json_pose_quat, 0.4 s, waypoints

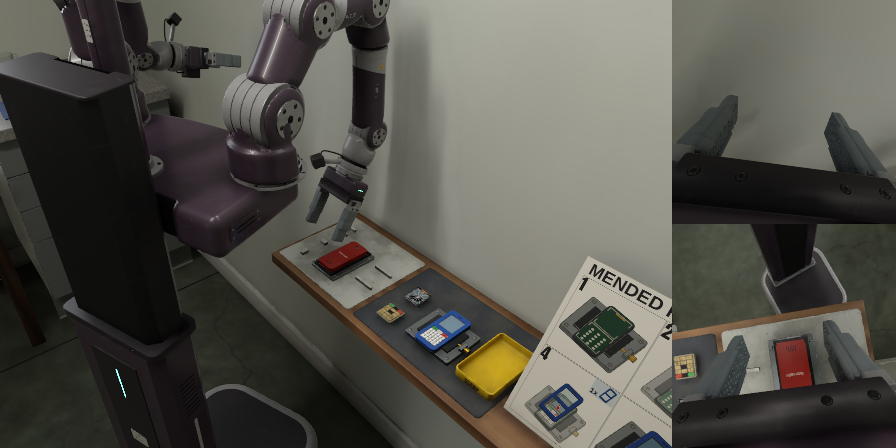R 246 -180 125, -49 17 -85, 33 94 0, 80. L 461 255 350, 90 -33 -29, -25 -93 26, 94. Base. Camera -582 -720 821, 70 43 -57, 52 -85 0
{"right": {"position": [0.246, -0.180, 0.125], "rotation": [0.267, -0.162, -0.949, -0.045], "gripper": 0.080}, "left": {"position": [0.461, 0.255, 0.350], "rotation": [0.181, 0.804, -0.030, 0.566], "gripper": 0.094}, "base": [0.000, 0.000, 0.000]}

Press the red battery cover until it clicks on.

{"done": true}
